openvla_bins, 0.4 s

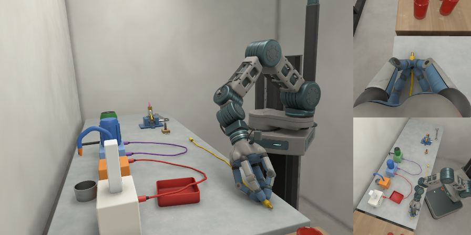R 234 211 704, 23 84 -49, -79 45 41, 7, tips 0 -10 159, 10 0 160, 0 16 157, -16 0 156. Base. Camera 391, -6 -98 -21

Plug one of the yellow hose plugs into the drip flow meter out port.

127 123 127 128 128 128 0 128 128 128 128 128 128 128 128 128 128 128 128 128 128 128
